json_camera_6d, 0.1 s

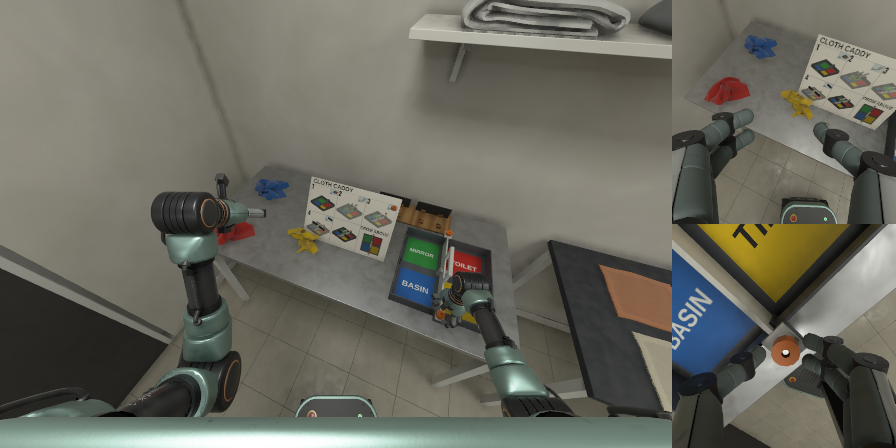R 379 324 808, 0 66 75, 43 68 -59, 36, tips 0 -27 145, 12 26 146, -12 26 147. L -238 -28 595, 0 -4 100, 100 0 0, 59, tips 0 39 146, 12 -38 147, -12 -38 147. Base. Head 0 49. Camera 1700, 0 -66 -75
{"right": {"position": [0.379, 0.324, 0.808], "rotation": [0.902, -0.328, 0.282, 0.432, 0.678, -0.595], "gripper": 0.036, "thumb": [0.000, -0.027, 0.145], "index": [0.012, 0.026, 0.146], "middle": [-0.012, 0.026, 0.147]}, "left": {"position": [-0.238, -0.028, 0.595], "rotation": [0.002, -0.999, -0.045, 1.000, 0.002, -0.001], "gripper": 0.059, "thumb": [0.000, 0.039, 0.146], "index": [0.012, -0.038, 0.147], "middle": [-0.012, -0.038, 0.147]}, "base": [0.000, 0.000, 0.000], "head": [0.000, 0.849]}

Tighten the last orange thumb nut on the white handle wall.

{"right": {"position": [0.380, 0.324, 0.808], "rotation": [0.858, -0.388, 0.336, 0.513, 0.645, -0.567], "gripper": 0.031, "thumb": [0.000, -0.023, 0.145], "index": [0.012, 0.023, 0.146], "middle": [-0.012, 0.023, 0.146]}, "left": {"position": [-0.238, -0.028, 0.594], "rotation": [0.002, -0.999, -0.043, 1.000, 0.002, -0.001], "gripper": 0.060, "thumb": [0.000, 0.038, 0.146], "index": [0.012, -0.038, 0.147], "middle": [-0.012, -0.038, 0.147]}, "base": [0.000, 0.000, 0.000], "head": [0.000, 0.849]}
